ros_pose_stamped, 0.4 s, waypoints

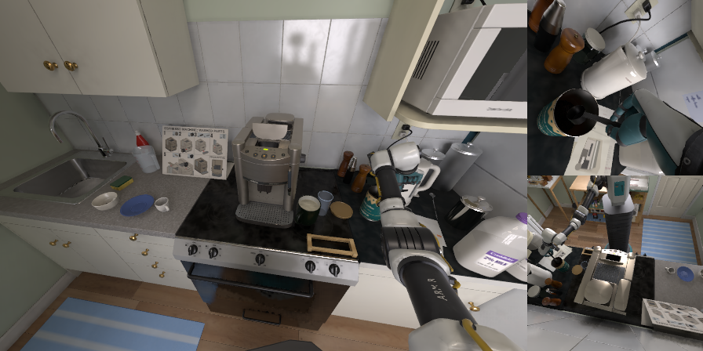R 506 -663 1099, -21 -15 -97, 54 -84 1, 2, tips 18 35 124, 17 57 125, 6 45 63, -10 43 56, -22 42 51. Base. Camera 78 -22 1574, 79 -14 -60, -18 -98 0
pose: {position: {x: 0.5057, y: -0.6632, z: 1.0993}, orientation: {x: 0.952, y: 0.277, z: -0.125, w: 0.043}}
gripper: {position: 0.0015}
thumb: {thumb_x: 0.0175, thumb_y: 0.0345, thumb_z: 0.1241}
index: {index_x: 0.0168, index_y: 0.0570, index_z: 0.1254}
middle: {middle_x: 0.0064, middle_y: 0.0451, middle_z: 0.0626}
ring: {ring_x: -0.0100, ring_y: 0.0431, ring_z: 0.0557}
little: {little_x: -0.0218, little_y: 0.0416, little_z: 0.0511}
base: {forward: 0.0000, left: 0.0000, turn_left: 0.000}

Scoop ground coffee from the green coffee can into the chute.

pose: {position: {x: 0.5221, y: -0.6693, z: 1.0919}, orientation: {x: 0.890, y: 0.411, z: -0.174, w: 0.092}}
gripper: {position: 0.0000}
thumb: {thumb_x: 0.0202, thumb_y: 0.0452, thumb_z: 0.1211}
index: {index_x: 0.0179, index_y: 0.0452, index_z: 0.1215}
middle: {middle_x: 0.0063, middle_y: 0.0446, middle_z: 0.0632}
ring: {ring_x: -0.0106, ring_y: 0.0418, ring_z: 0.0564}
little: {little_x: -0.0214, little_y: 0.0416, little_z: 0.0511}
base: {forward: -0.0001, left: 0.0000, turn_left: -0.001}
